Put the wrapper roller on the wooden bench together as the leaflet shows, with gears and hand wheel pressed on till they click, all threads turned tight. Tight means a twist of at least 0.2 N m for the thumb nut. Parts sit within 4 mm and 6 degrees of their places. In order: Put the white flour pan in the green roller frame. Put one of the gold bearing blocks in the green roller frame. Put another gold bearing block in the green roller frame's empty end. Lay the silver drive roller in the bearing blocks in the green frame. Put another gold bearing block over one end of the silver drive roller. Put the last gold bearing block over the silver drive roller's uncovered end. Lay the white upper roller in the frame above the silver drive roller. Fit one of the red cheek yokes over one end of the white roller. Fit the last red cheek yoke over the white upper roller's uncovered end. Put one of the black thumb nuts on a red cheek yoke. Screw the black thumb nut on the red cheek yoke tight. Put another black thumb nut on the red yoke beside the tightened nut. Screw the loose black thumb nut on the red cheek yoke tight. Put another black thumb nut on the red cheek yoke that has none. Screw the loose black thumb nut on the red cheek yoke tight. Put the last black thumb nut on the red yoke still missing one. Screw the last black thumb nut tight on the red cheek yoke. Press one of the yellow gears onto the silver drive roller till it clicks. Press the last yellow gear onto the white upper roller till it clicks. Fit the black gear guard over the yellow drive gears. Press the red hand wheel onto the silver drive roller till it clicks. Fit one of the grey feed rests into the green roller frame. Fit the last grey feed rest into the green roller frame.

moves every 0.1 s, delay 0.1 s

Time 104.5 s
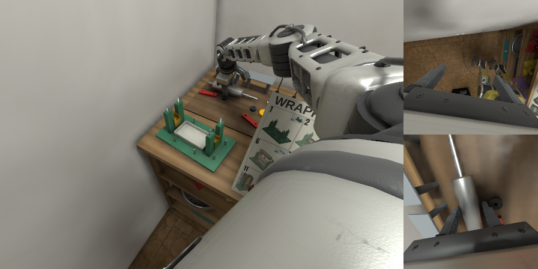C551 R531624416515596526452529418051e548544341 L406551224500600500576500565110e403500152 E460551

hold
R500500500500500500460
R500500500500500500460
R500500500500500500460
R499501500500500500490
R499501500500500500490
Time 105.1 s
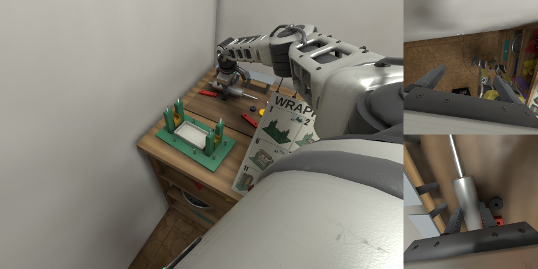C551 R531624416515596526452530418039e548544341 L406551224500600500576500565110e403500152 E460551

R499500500500500500490
R499493500
R498485498
R492478490500499500500
R482476479500498500500
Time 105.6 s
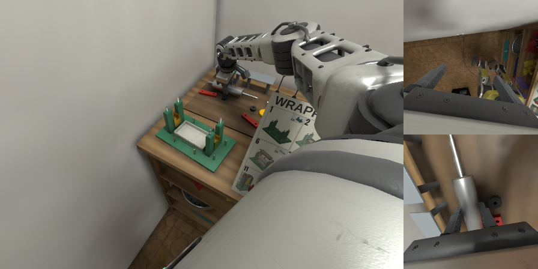C551 R530621415515596525452530417039e552540341 L406551224500600500576500564110e403500152 E460551

R471483468500497500500
R465491460500496500500
R462496456500496500500e504490501
R461496456500496500500e499492501
R463496459500496500500e494496502
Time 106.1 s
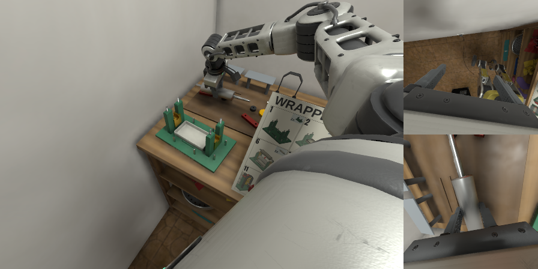C551 R515615398514596526457530415039e558534341 L406551224500600500576500565110e403500152 E460551

R467497463500496501500e493498502
R475497471e492498502
R483497480499498500500
R491498490
hold
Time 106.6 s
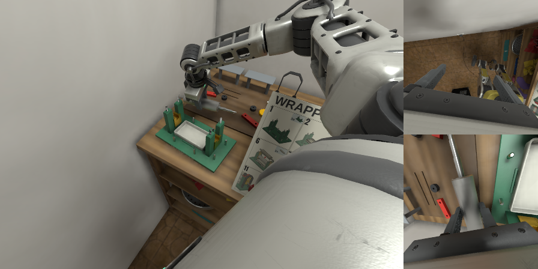C551 R499614380512596527462529412039e554532342 L406550224500600500576500565110e404500152 E460551

hold
hold
B500500499
B500500489
B500500472
R502498500 B500500455
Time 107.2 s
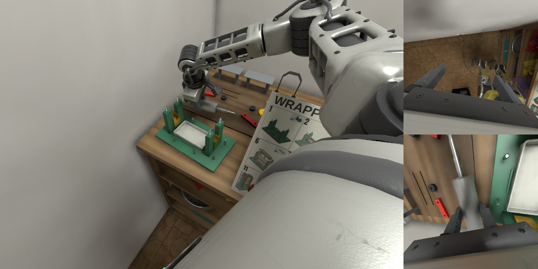C551 R499614380512596526462529412039e556532341 L406550224500600500576500564110e403500154 E460551

L501500501 B500500446
B500500446
B500500456
R499498499 B500500472
L499500499
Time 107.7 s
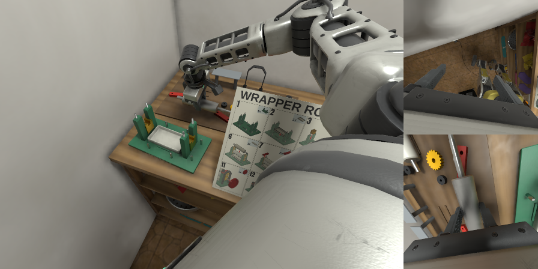C551 R500614380511596526462529412039e555532341 L406550224500600500576500565110e403500153 E460551

R498498499 L499500498
hold
hold
hold
R494488493
